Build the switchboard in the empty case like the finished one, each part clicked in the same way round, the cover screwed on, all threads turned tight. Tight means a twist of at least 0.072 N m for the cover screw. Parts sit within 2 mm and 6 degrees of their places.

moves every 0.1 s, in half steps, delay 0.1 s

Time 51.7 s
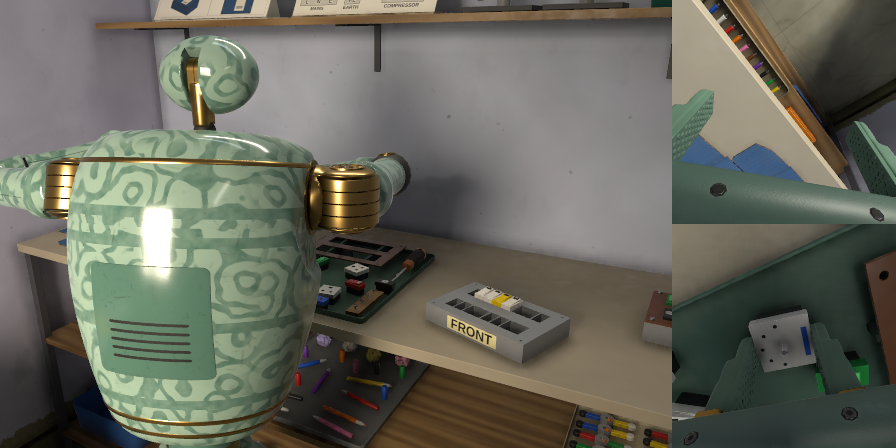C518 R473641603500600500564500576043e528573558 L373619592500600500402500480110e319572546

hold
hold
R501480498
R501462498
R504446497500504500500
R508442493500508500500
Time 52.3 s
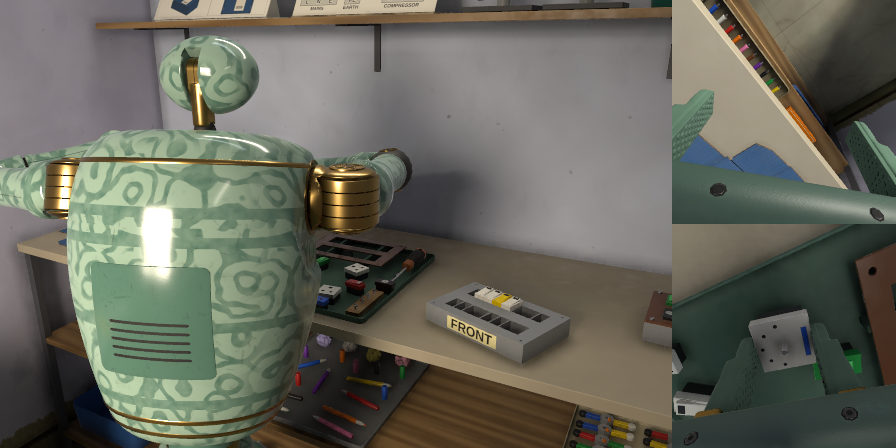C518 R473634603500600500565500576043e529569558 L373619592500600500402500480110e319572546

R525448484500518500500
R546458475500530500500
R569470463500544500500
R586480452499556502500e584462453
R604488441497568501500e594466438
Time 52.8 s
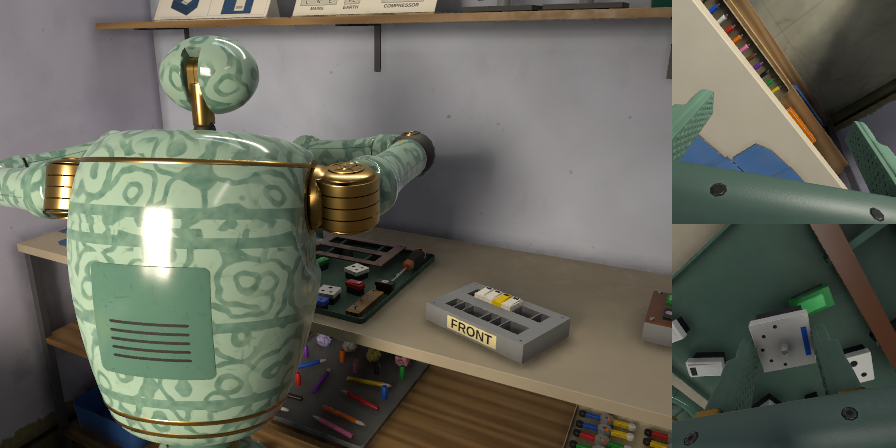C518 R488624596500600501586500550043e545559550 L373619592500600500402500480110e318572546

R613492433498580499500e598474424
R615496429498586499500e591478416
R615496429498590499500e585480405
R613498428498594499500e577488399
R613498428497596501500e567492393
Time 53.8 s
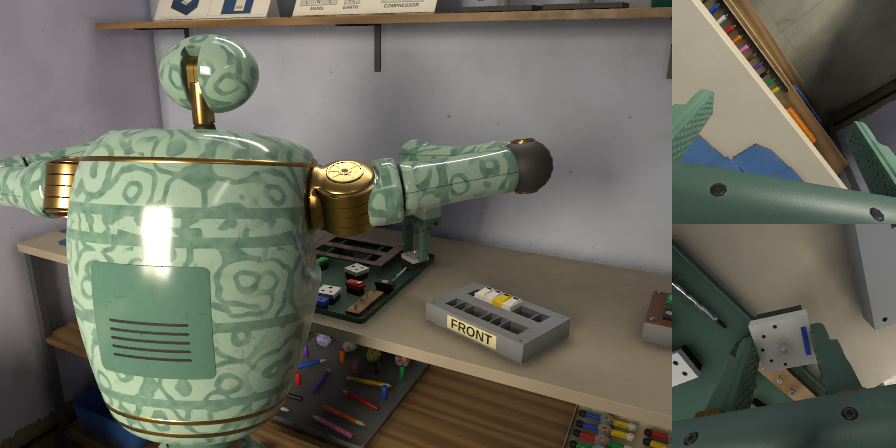C518 R549621557500600501536501407043e582558492 L373619592500600500402500480110e319571545

R609498419498594499500
R610498417498592499500
R608498418498588499500e483554399
R606500417498582499500e478550412
R603504418498576499500e475544426
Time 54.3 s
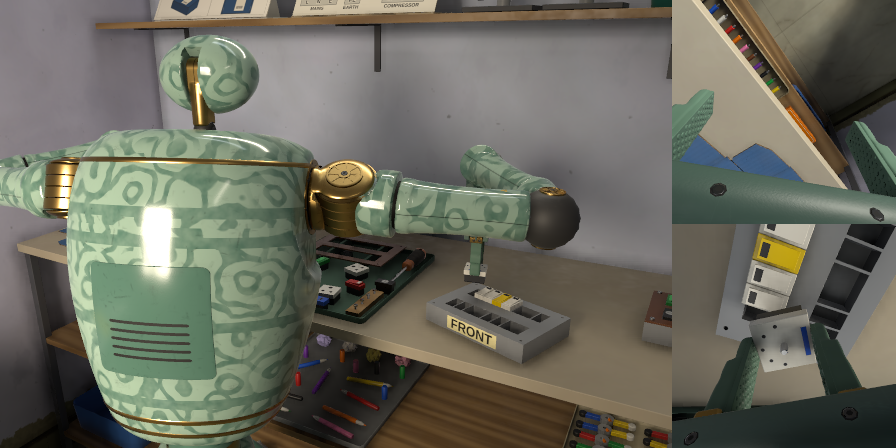C518 R578621536500600501454501411043e579572463 L373619592500600500402500480110e318572546

R589512426498564499500
R571520439498550499500
R547524462498532499500
R525524480498516499500
R510516490498506499500
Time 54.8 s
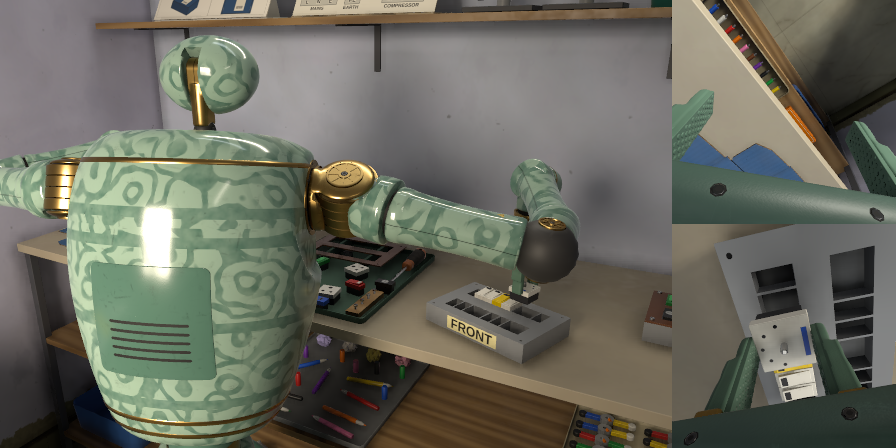C518 R594626522500600500423500436043e575577452 L373619592500600500402500480110e318572546

hold
hold
hold
R500506500
R500512500502500501500
R500518500
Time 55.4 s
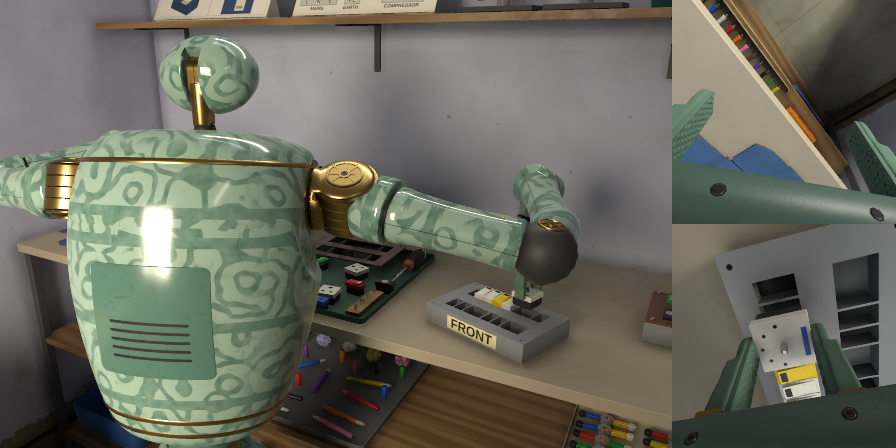C518 R595627522500600500423500436043e575577452 L373619592500600500402500480110e319572546

R500522500e497514498
R500524500
R500526500
R500526500
R500526500
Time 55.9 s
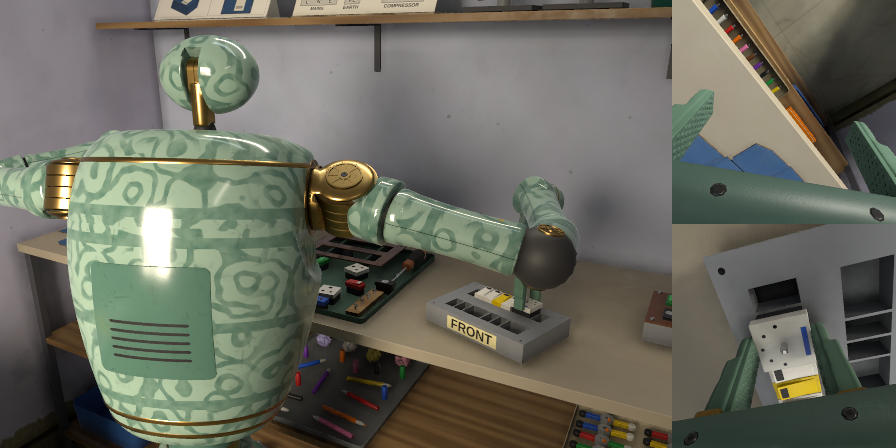C518 R595634522499600501423500437043e574579452 L373619592500600500402500480110e319572546

R500520500
R500520500
R501512498
R501502498
R500500500
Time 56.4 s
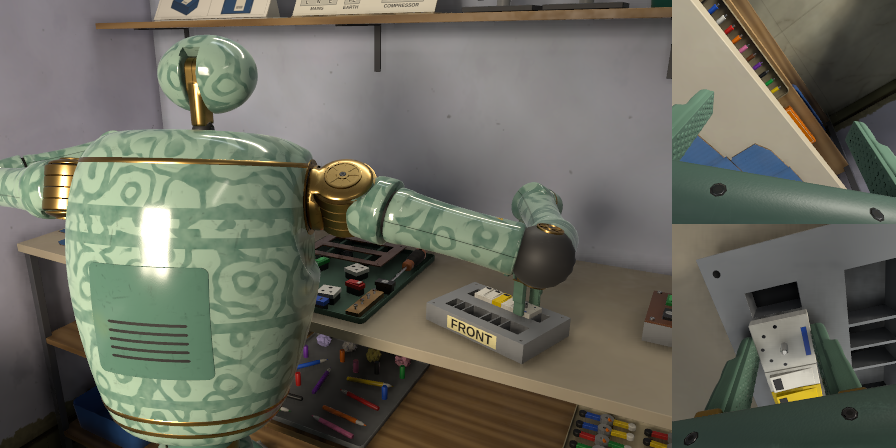C518 R595635522500600500423500436043e574579452 L373619592500600500402500480110e319572546

R500500500
hold
hold
R500500500502500501510
R500500500502500501507
hold
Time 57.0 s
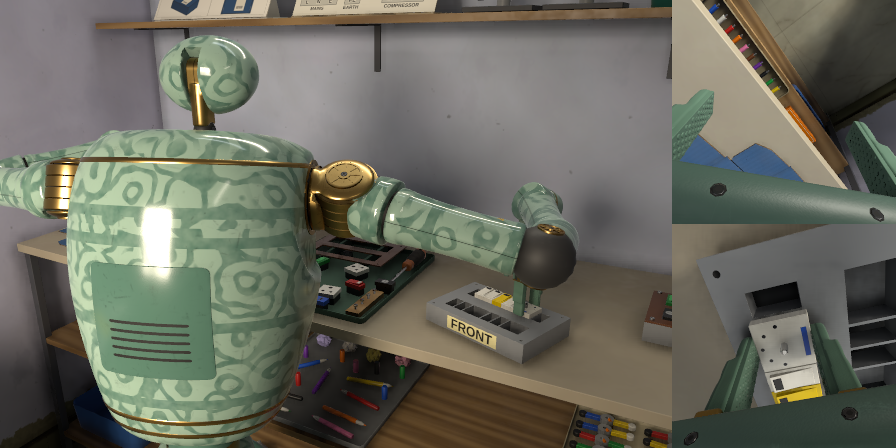C518 R595635522500600501423500436053e574579452 L373619592500600500402500480110e318572546

hold
R500490500
R500476500e500500500
R491468509500494500500e503498506
R476470526500486500500e510490519
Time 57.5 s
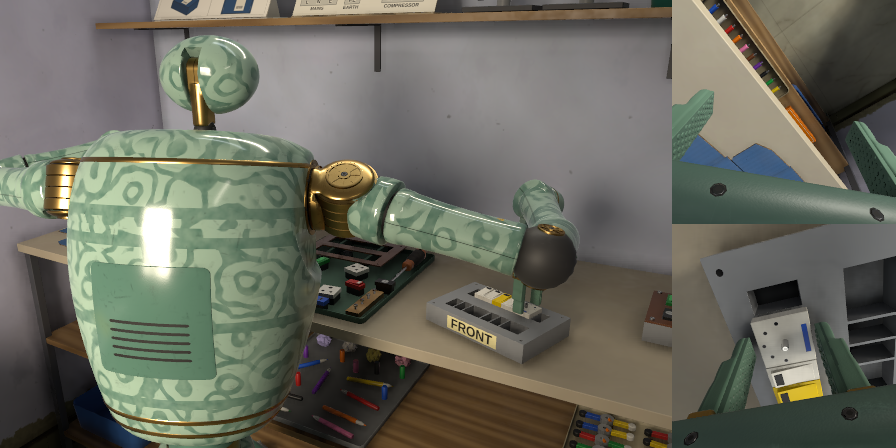C518 R595632522499600501423500436050e575579452 L373618592500600500402500480110e319572546

R455474548498472499500e519478536
R431482569500454500500e525468553
R414488580500440500500e527462570
R403490583501432498500e525452583
R396492579500426500500
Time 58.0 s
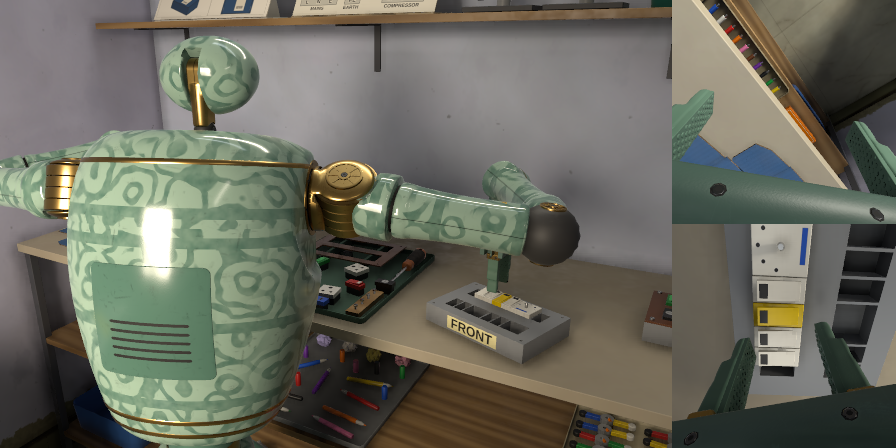C518 R577627539500600500454500411050e581569469 L373619592500600500402500480110e319572546

R392494575500422500500
R388496570502418501500
R383494565502414501500
R383494558502414501500
R378494553502412501500
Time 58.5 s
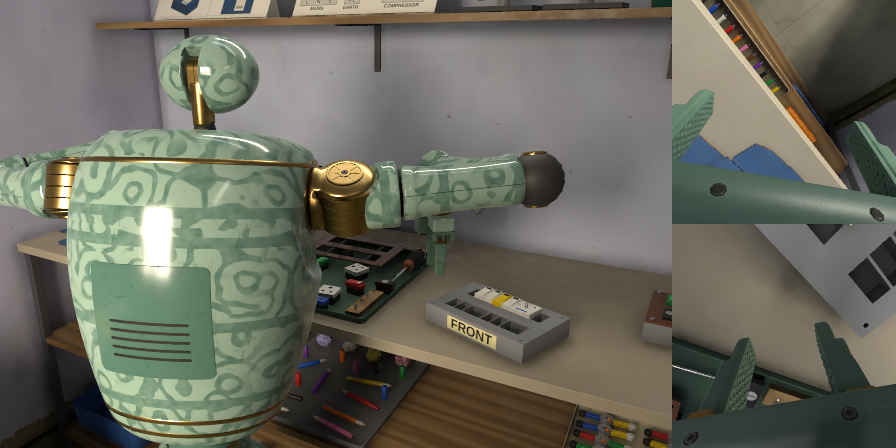C518 R547626558501600500529500404050e581556499 L373619592500600500402500480110e319572546

R376494550502412501500
R373494543502412501500
R370494535501412503500e441486609
R369494530499414502500e432490606
R367494524502418501500e424498599
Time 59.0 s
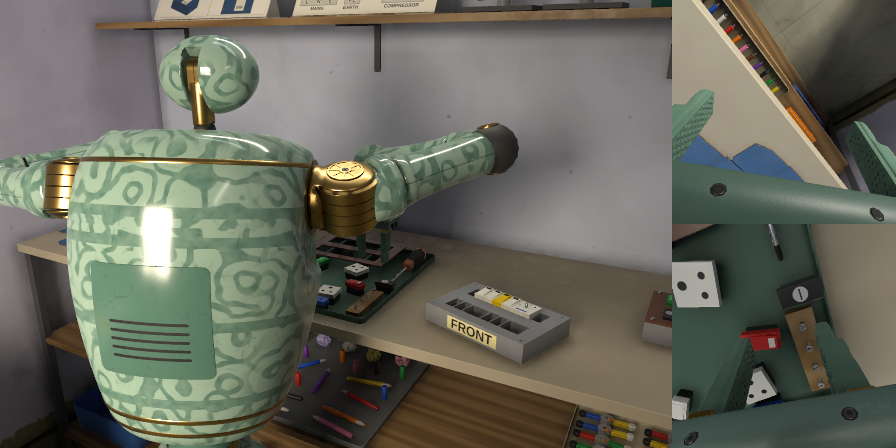C518 R513625570501600500590499456050e566551530 L373619592500600500402500480110e319572546

R367496517502420501500e417500591
R371500510501426503500
R378504505501434503500
R393512499502446501500
R415522496502458501500
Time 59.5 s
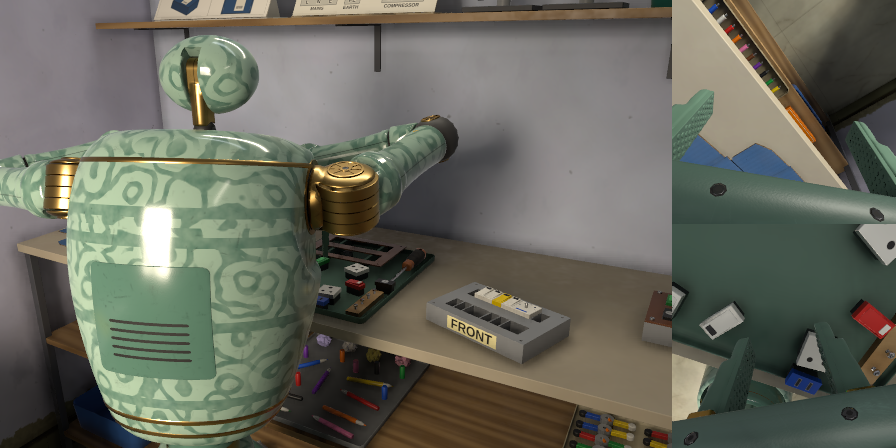C518 R478625573501600500597499523050e543554551 L373619592500600500402500480110e319572546

R442528497501470503500
R469530499501482503500
R487524499500490500500
R496510500
hold
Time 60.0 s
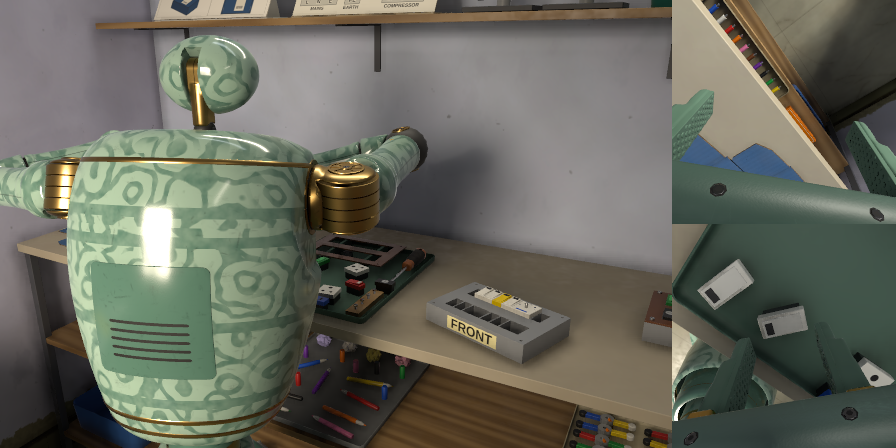C518 R467632572501600500591500542050e535559555 L373619592500600500402500480110e319572546

hold
hold
R501506498
R501516498
R500528500
R500534500
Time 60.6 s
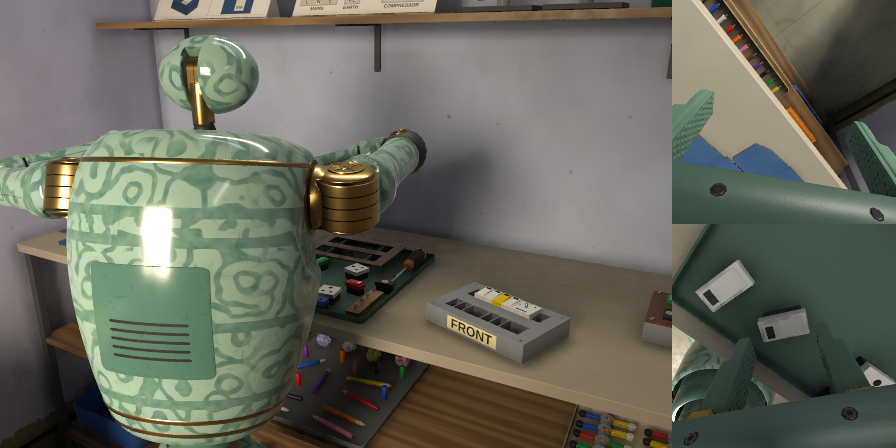C518 R467635572500600500591500542050e535562555 L373619592500600500402500480110e319572546

R500530500
R499520497
hold
R501502498
hold
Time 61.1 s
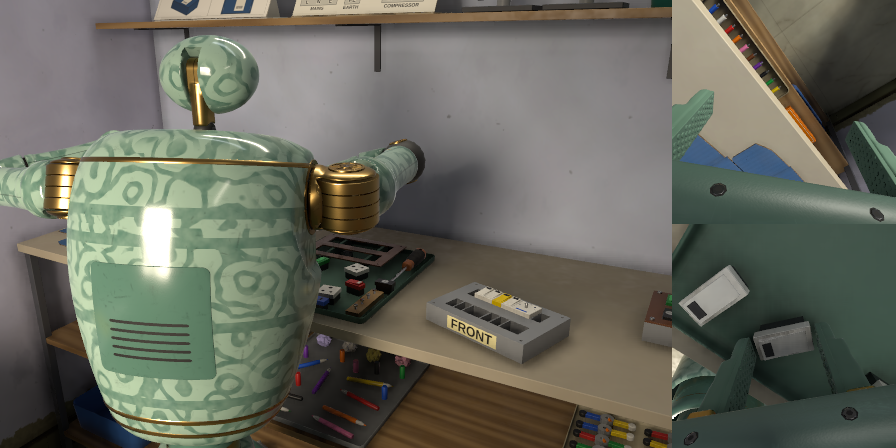C518 R467641572500600500591500542050e535566555 L373619592500600500402500480110e319572546

R500500500500500500484
R500498500
hold
hold
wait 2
R500484500
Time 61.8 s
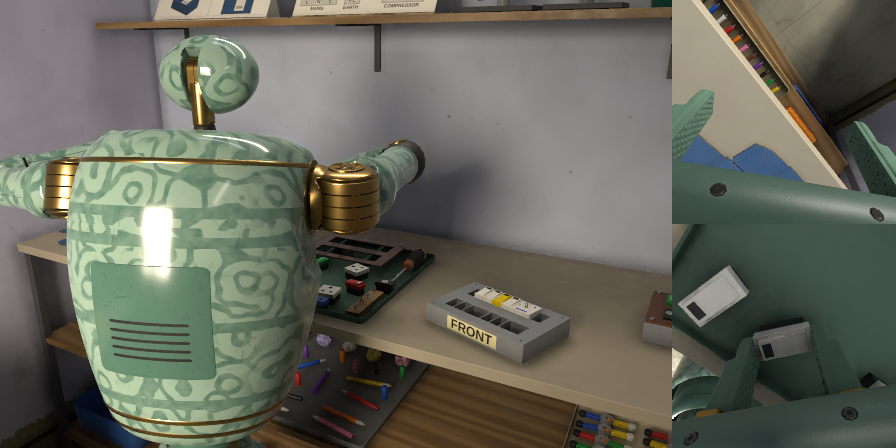C518 R467640572500600500591500542043e535566555 L373619592500600500402500480110e319572546

R501466498
R503450499500502500500
R507442499500506500500
R524446502500514500500
R545458502500522500500
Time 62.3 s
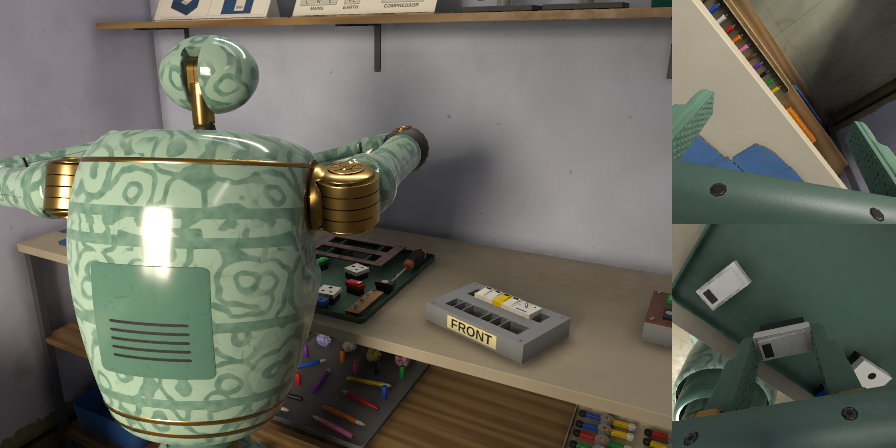C518 R470628572500600500593500537043e538557554 L373619592500600500402500480110e319572546

R565470502499532502500
R586478502500540500500
R605486497500550500500e577476440
R619492493500560500500
R624496487498566499500
